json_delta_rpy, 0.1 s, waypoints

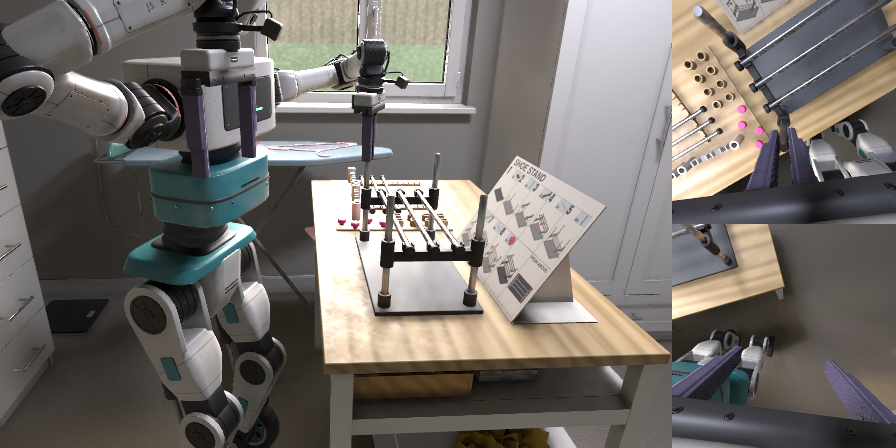R 259 -280 365, 0 0 -100, 0 -100 0, 128. L 331 283 254, 0 0 -100, 0 -100 0, 14. Base. Camera 679 -930 553, -31 88 -36, 94 34 2

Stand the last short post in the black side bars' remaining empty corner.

{"right": {"position": {"x": 0.3, "y": 1.0, "z": 0.4}, "rotation": {"roll": 0.0, "pitch": 0.1, "yaw": 0.0}}, "left": {"position": {"x": 0.1, "y": 0.0, "z": -2.0}, "rotation": {"roll": 0.3, "pitch": -0.1, "yaw": 0.4}, "grip": 0.22}}
